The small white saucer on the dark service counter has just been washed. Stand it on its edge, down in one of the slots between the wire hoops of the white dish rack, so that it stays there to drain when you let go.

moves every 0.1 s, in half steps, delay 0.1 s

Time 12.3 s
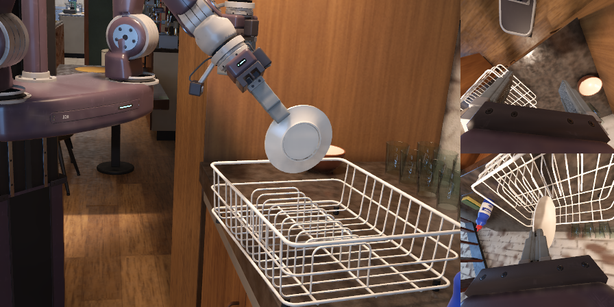C515 R526545492568570477502529596003e432462510 L505536582501600500556500583094e449440591

R499526492
hold
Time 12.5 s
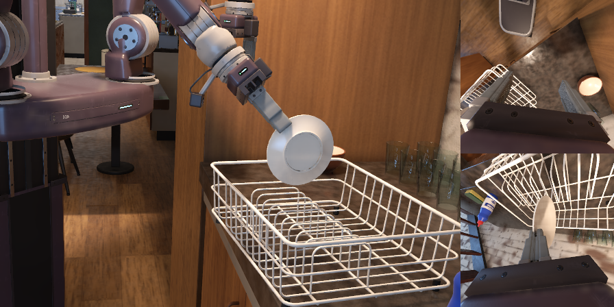C515 R527549490569567473500537593003e432467510 L505536582501600500556500583094e449440591

hold
hold
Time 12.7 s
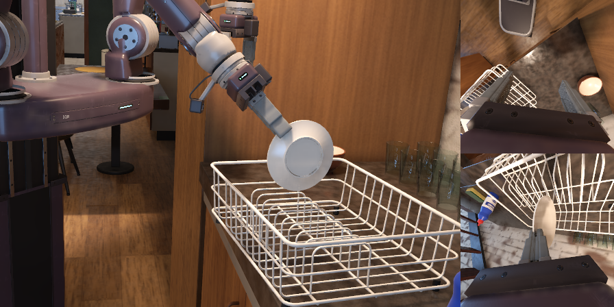C515 R527551490569567472500539592003e432469510 L505536582501600500556500583094e449440591

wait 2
R500512500498500499500
R502526501
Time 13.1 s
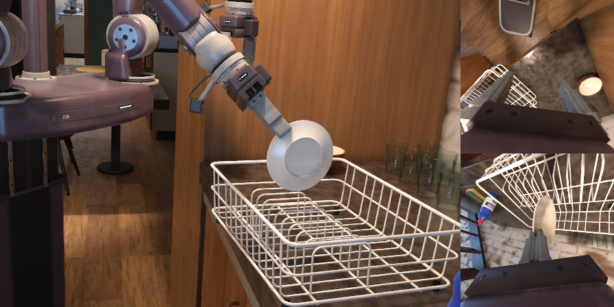C515 R527551490569567472500539592003e432469510 L505536582501600500556500583094e449440591

R500532503498502499500
R499534502
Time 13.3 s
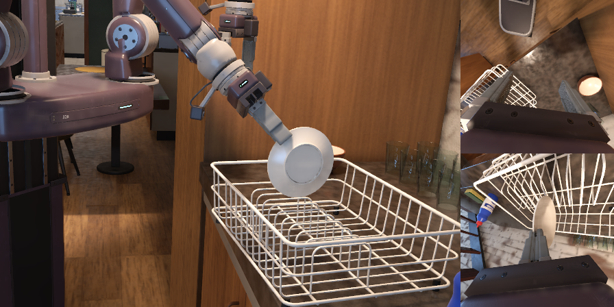C515 R527555490569566471500539592003e433471510 L505536582501600500556500583094e449440591

R498544499
R498554496
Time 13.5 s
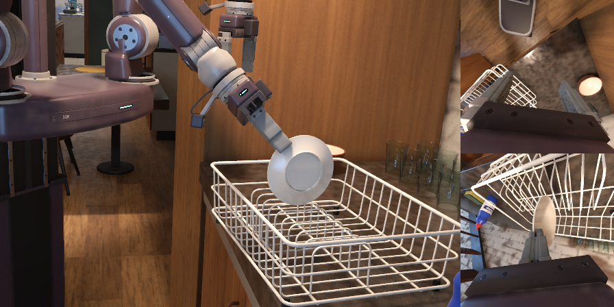C515 R527559490569566471501540592003e434475511 L505536582501600500556500583094e449440591

R496558495
R496554495
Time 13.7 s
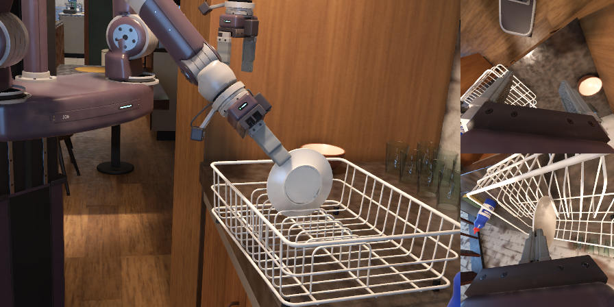C515 R528565489569566471501540592003e435480510 L505536582501600500556500583094e449440591

R498546496
R498538496
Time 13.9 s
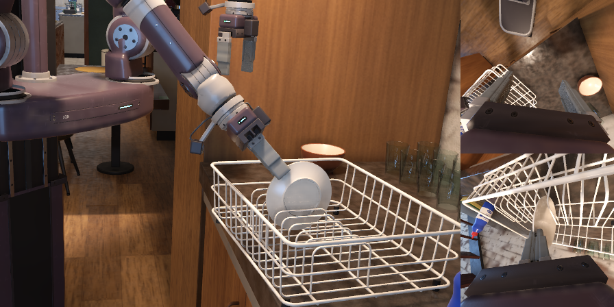C515 R528571489569566471501540592003e435485510 L505536582501600500556500583094e449440591

R497526498
R496518499
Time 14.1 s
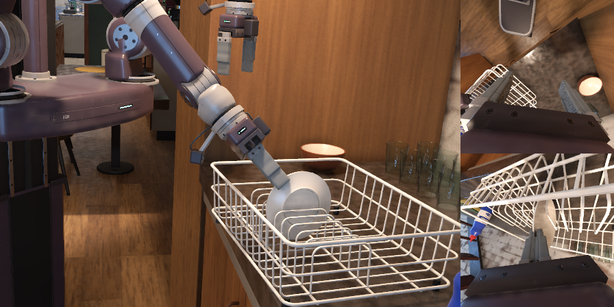C515 R528575488569566471501540592003e436489510 L505536582501600500556500583094e449440591

R497508500
R497506500
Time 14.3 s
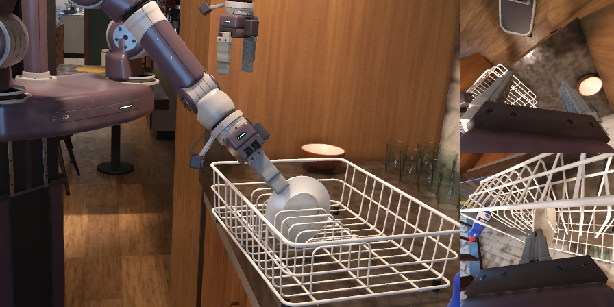C515 R528577488569566471501540592003e436491510 L505536582501600500556500583094e449440591

hold
hold
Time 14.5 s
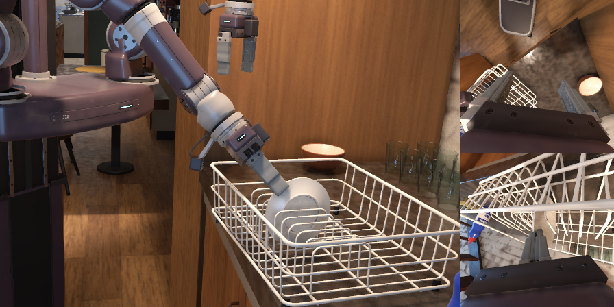C515 R528577488569566471501540592003e436492510 L505536582501600500556500583094e449440591

R497500500500500500530
hold
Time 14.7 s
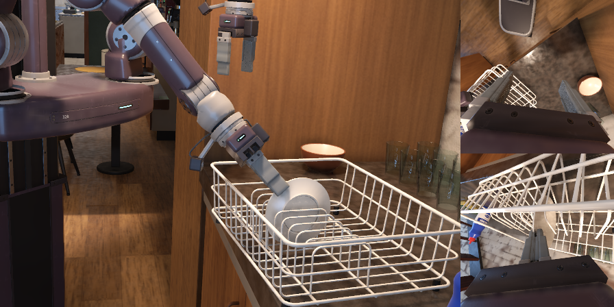C515 R528577488569566471501540592003e436492510 L505536582501600500556500583094e449440591

hold
hold
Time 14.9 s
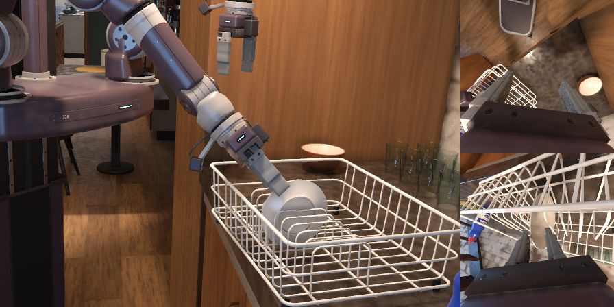C515 R528577489569566471501540592033e436492510 L505536582501600500556500583094e449440591

R494496501
R485486504
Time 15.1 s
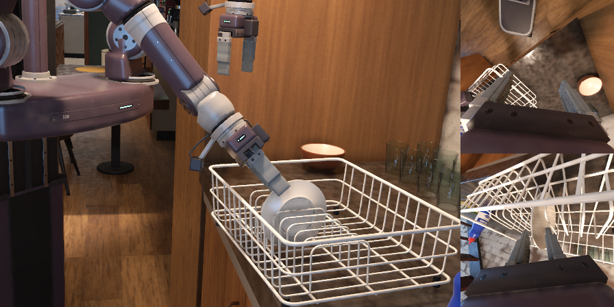C515 R528577489569566471501540592033e436492510 L505536582501600500556500583094e449440591

R473472510
R457448518
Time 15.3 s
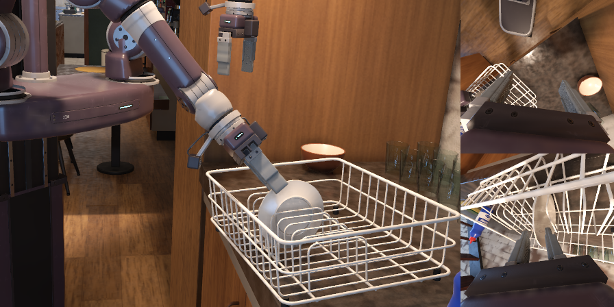C515 R526576489569566471501540592033e435491510 L506536582500600500556500583094e449440591

R447428521
R448414519
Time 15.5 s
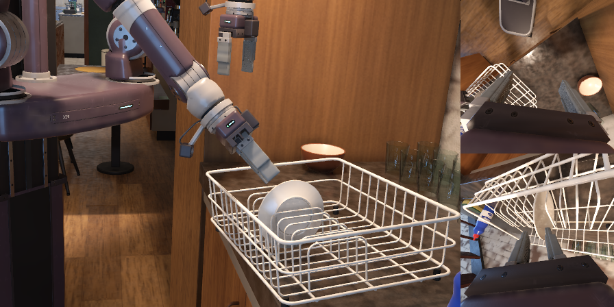C515 R521570491569566471501540592033e431487511 L505536582500600500556500583094e449440591

R455410517
R463406513e465410507 Le500502500
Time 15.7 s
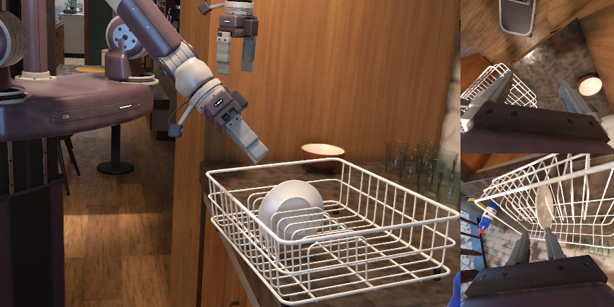C515 R516560493570566471501540592033e425479512 L505536582500600500556500583094e449440591

R470408510e474406505 Le500504500
R478424509e482422504 Le496502502
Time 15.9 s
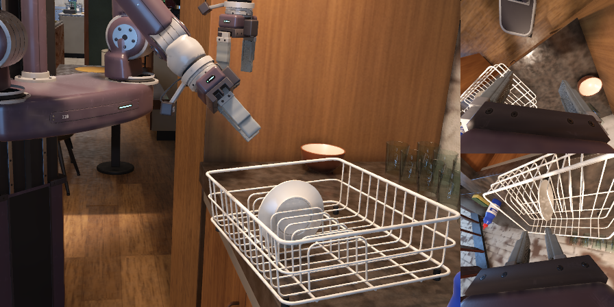C515 R513551495570566471501540592033e420470513 L505536582500600500556500583094e449440591

R485442506e488444503 Le496502499
R492468501
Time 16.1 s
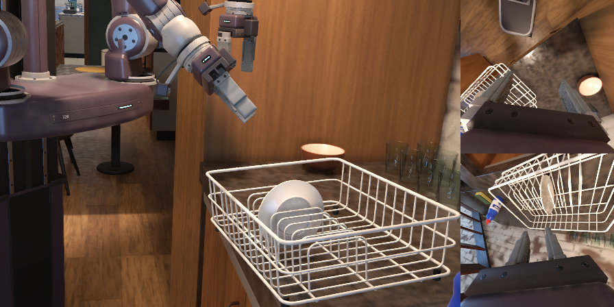C515 R511543496569566471501540592033e418461513 L505536582501600500556500583094e448440591

hold
hold
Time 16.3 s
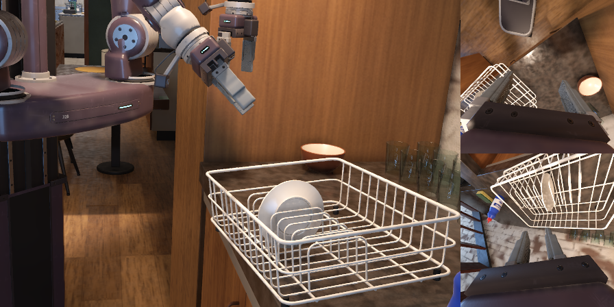C515 R510541496569566471501540592033e417458513 L505536582501600500556500583094e448441591

hold
hold
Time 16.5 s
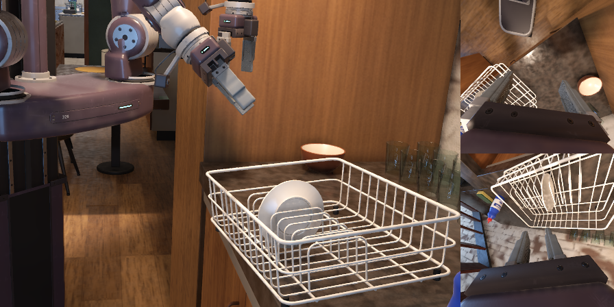C515 R510541496569566471501540592033e417458513 L505536582501600500556500583094e448441591

hold
hold
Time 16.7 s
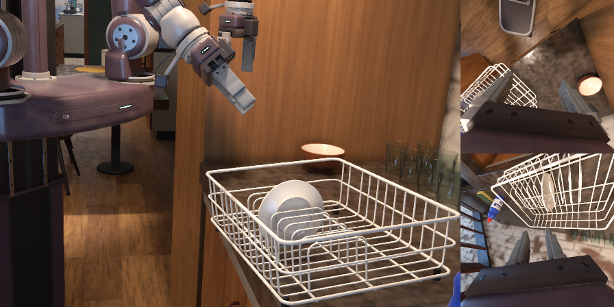C515 R510541496569566471501540592033e417458513 L505536582501600500556500583094e448441591

hold
hold
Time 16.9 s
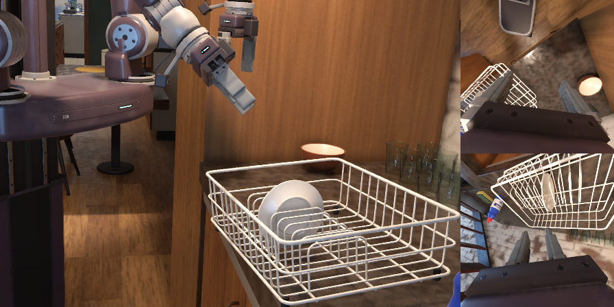C515 R510541496569566471501540592033e417458513 L505536582501600500556500583094e448441591

hold
hold
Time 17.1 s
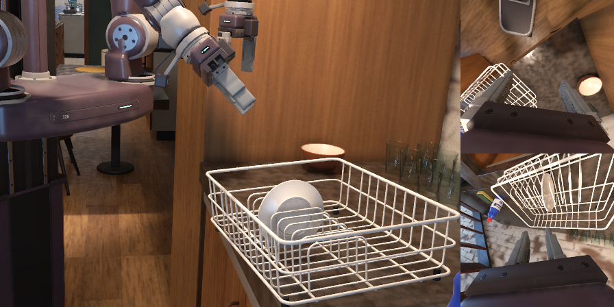C515 R510541496569566471501540592033e417458513 L505536582501600500556500583094e448441591

done
